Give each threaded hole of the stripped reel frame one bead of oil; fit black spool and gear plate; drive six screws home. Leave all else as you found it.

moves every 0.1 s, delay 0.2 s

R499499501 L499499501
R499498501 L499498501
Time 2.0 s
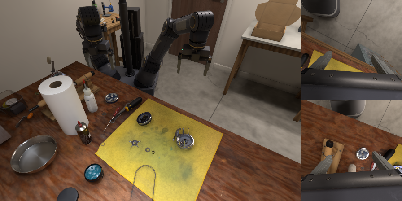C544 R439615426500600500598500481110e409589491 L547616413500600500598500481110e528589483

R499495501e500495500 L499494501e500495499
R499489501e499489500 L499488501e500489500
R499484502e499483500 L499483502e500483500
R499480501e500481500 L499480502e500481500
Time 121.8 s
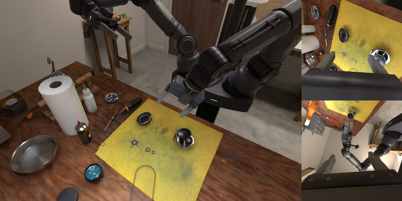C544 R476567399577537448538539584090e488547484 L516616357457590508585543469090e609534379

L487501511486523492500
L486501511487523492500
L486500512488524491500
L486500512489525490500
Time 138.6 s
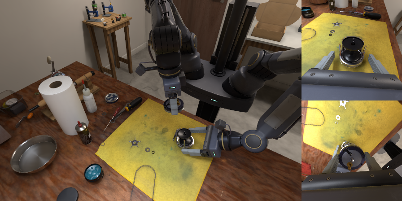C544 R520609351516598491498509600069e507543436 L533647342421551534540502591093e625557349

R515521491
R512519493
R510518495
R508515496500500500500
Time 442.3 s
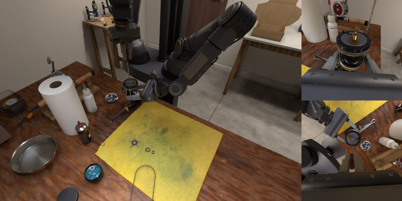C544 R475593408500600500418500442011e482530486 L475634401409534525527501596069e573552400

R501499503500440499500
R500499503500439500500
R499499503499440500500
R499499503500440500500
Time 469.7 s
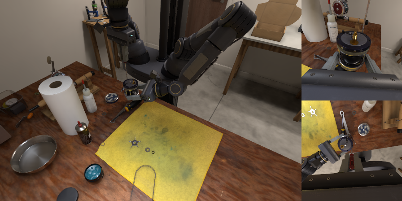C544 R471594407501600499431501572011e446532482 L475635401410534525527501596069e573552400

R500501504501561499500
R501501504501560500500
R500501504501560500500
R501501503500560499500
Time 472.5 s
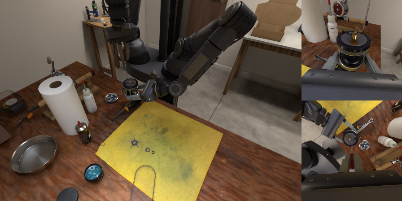C544 R473593407501600500416500446011e483530485 L475634401409534525527501596069e573552400

R500499503500441500500
R500499503500440500500
R500499503499439500500
R499499504499439500500
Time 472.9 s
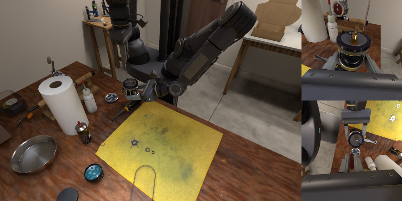C544 R473593407501600500489500401011e475529486 L475635401409534525527501596069e573552400

R498499503499440500500
R498500503500441500500
R498500502500440501500
R499499502499440501500
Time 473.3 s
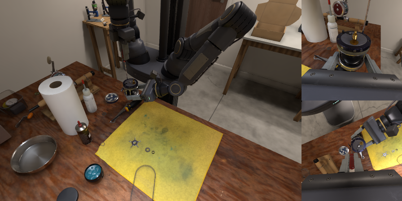C544 R472592408501600499571499430011e467528487 L475635401409534525527501596069e573552400

R499499502499439500500e488500499
R498499502500441500500
R498499501500439500500
R498499500499439500500
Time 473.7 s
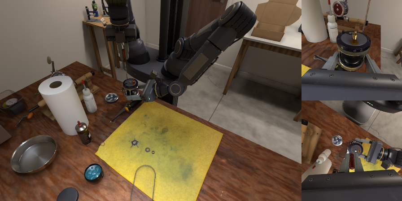C544 R472593408501600500599499511011e461528486 L475634402409534525527501596069e573552400

R498499500499440500500
R499499501499440500500
R499500500499440501500
R499500500499439501500
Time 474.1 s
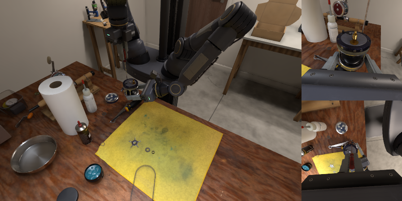C544 R471592408501600500553500585011e455529485 L475635401409534525527501596069e573552400

R500499500500439500500e492504495
R501499500500439500500
R501499500499439500500
R501499501499439500500
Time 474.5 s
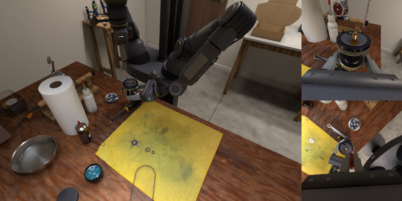C544 R471592407501600500467500594011e450530483 L475635401409534525527501596069e573552400

R501500501499441500500
R501500501499440500500
R501499501499444500500
R501499501500464500500
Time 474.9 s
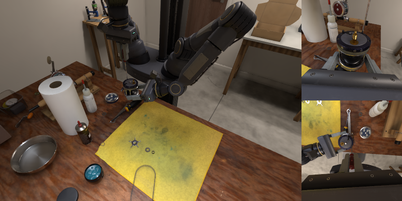C544 R472593407501600499406501533011e446532481 L475635401409534525527501596069e573552400

R501499502500487500500
R500499502
hold
R499500502
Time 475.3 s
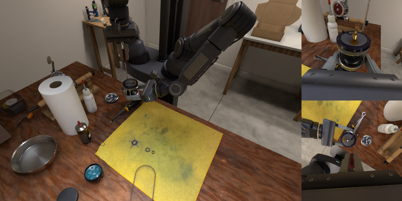C544 R472593406501600500401501490011e443534480 L475635401409534525527501596069e573552400

R499503502
R499505502500504500500
R498504501500525500500
R498502501500547500500
R498501502500557500500
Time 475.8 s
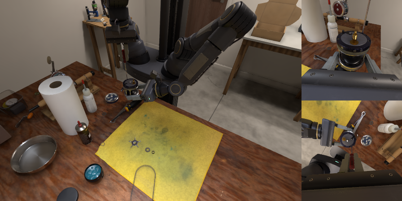C544 R472594407501600500400501492011e443534480 L475635401409534525527501596069e573552400

R498501503500561500500
R498501503500561499500e514494505
R499501503501561499500
R499501503501560500500
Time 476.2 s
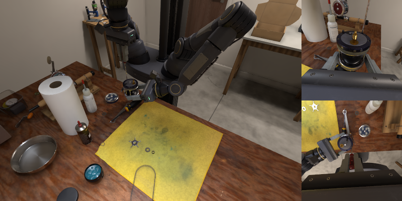C544 R471594407501600499423501564011e446532482 L475635401410534525527501596069e573552400

R499501503501561500500
R500501504501562500500
R500501504501561500500
R501501503501561500500
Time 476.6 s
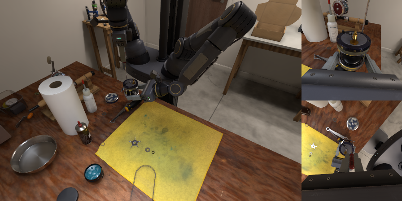C544 R471594407501600499502501600011e452530484 L475635401410534525527501596069e573552400

R501501503501561499500
R501501503501560499500
R501501503501562499500e516498502
R502501502501561500500
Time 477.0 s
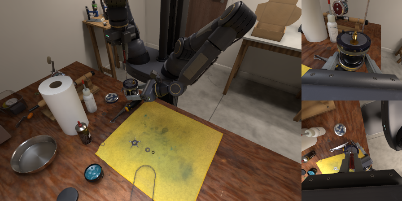C544 R471594408501600499579500561011e456528485 L475635401410534525527501596069e573552400

R503501502501562500500
R502501502501561499500
R501501501500560499500
R501501501501562499500
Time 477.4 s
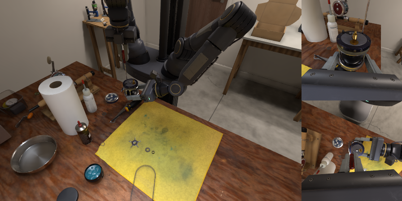C544 R472594408501600499597499475011e463528486 L475635401410534525527501596069e573552400

R502501500501562499500
R501501500500560500500e520502498
R501501500500561500500
R500501500500560499500
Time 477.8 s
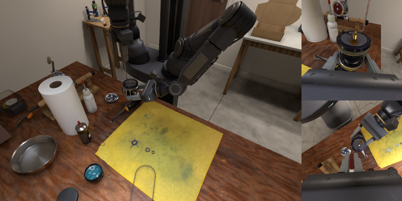C544 R472594408501600500541499409011e469528486 L475635401410534525527501596069e573552400

R500501500501561499500
R499501500501561499500
R499501500500561500500
R499501501500560500500e523506496
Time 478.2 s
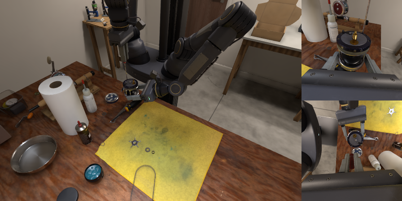C544 R472594407501600500454500411011e477529485 L475635401410534525527501596069e573552400

R499501501500557500500
R499498501500536500500
R499495501500509500500
R500495502499478500500
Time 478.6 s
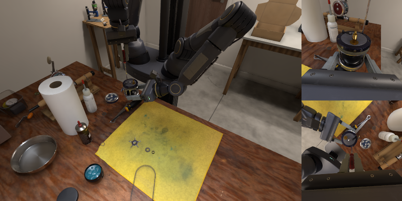C544 R472594407501600500402501478011e486531484 L475635401410534525527501596069e573552400

R501497502499453500500
R501499503499443500500
R501499502499440500500
R501499503499439500500
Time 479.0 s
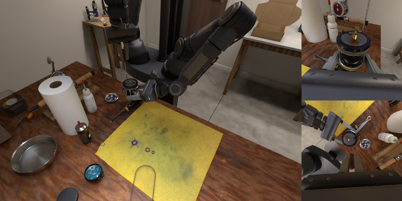C544 R472593407501600499410501456011e483530485 L475634401409534525527501596069e573552400

R500499503499440500500
R500499504499440501500
R500499504499441501500
R499500503499440500500e487499500
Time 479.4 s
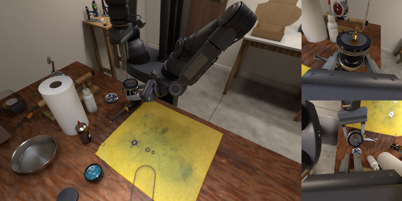C544 R472593407502600499479500402011e474528486 L475635401409534525527501596069e573552400

R498500503500440500500
R499499503500440501500
R499499502499440500500
R498499502499439500500
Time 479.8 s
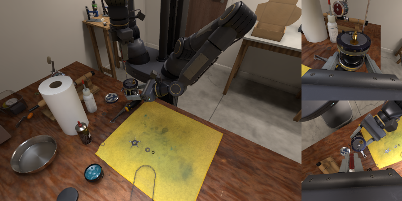C544 R472593408501600500563499422011e468528487 L475635401409534525527501596069e573552400

R497499502499440500500
R498499502499440500500
R498499501499441501500
R498499500499440501500
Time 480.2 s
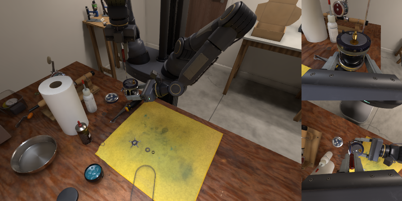C544 R472593408501600500600499501011e461528486 L475635401409534525527501596069e573552400

R499499500499440500500
R499500500499440500500e491502497
R499500501499441500500
R500500501499441501500
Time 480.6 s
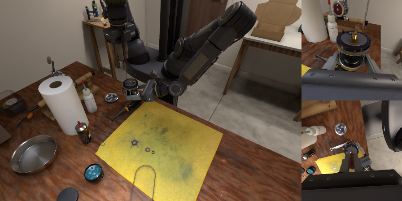C544 R471593408501600500561500579011e455529485 L475635401409534525527501596069e573552400

R500499500499440501500
R500499500499439500500
R501499500499439500500
R501499500499441500500
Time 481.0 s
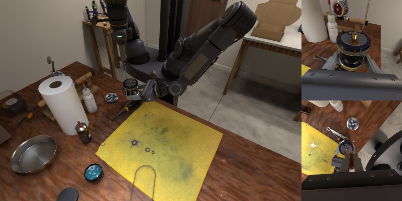C544 R471593407501600499478501598011e450530483 L475635401409534525527501596069e573552400

R502499501499439500500
R501499501499439500500
R501500501499444501500
R501500501499465500500
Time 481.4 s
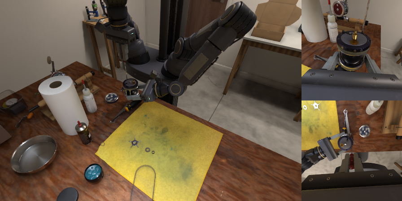C544 R471593407502600500410502543011e445532481 L475635401409534525527501596069e573552400

hold
R500499502500498500500
hold
hold
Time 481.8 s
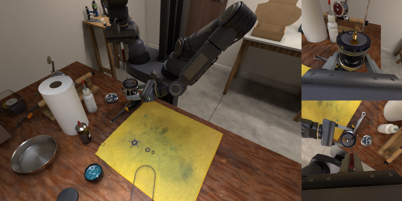C544 R472593406502600499401502490011e442534480 L475635401409534525527501596069e573552400

R499502502
R499505502500504500500
R499504502500525499500
R498502502500547499500e511495505
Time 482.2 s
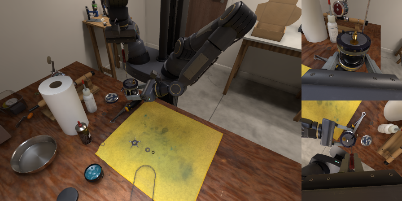C544 R472594407501600500400501491011e442534480 L475635401409534525527501596069e573552400

R498501502501558500500
R499501502501561500500
R499501503501562500500
R499501503501561500500
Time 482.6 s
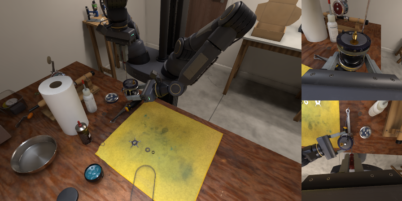C544 R471594407502600500417502555011e446532482 L475635401410534525527501596069e573552400

R499501503501560500500
R499501503501562499500
R499501504500560499500
R500501504501561500500
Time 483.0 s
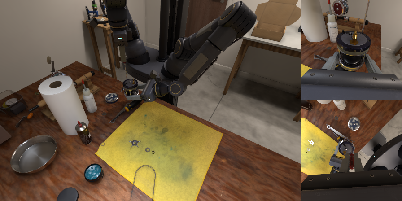C544 R471594407501600500492500600011e450530483 L475635401410534525527501596069e573552400

R501501503501561500500
R501502503501561500500e516497502
R501501503501561500500
R502501503501562499500
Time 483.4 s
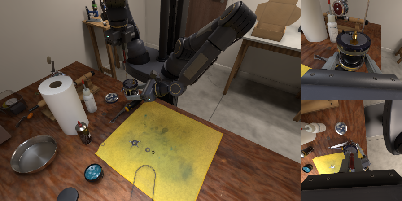C544 R471594408502600499572499569011e455529485 L475635401410534525527501596069e573552400

R502501502501561499500
R501501502501561499500
R502501501501561499500
R502501501501562500500e519500499
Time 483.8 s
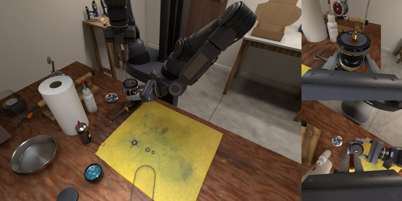C544 R471594408502600499599498487011e461528486 L475635401410534525527501596069e573552400

R502501501501560500500
R501501501501560499500
R500501501501560499500
R500501500501560499500
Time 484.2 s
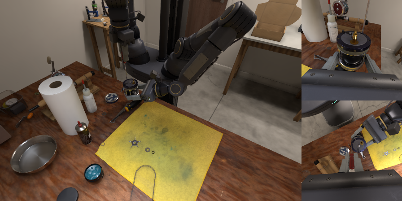C544 R472594408501600499551499414011e468528487 L475635401410534525527501596069e573552400

R501501500501561500500e521503497
R500501500501560500500
R500501500501561499500
R499501500500562499500
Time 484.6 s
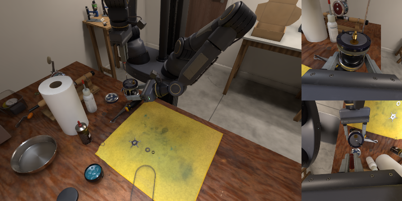C544 R472594407501600500465500406011e475528486 L475635401410534525527501596069e573552400

R499501501500560500500
R499501501501556500500e521507495
R499498501500535499500
R500495502500510500500
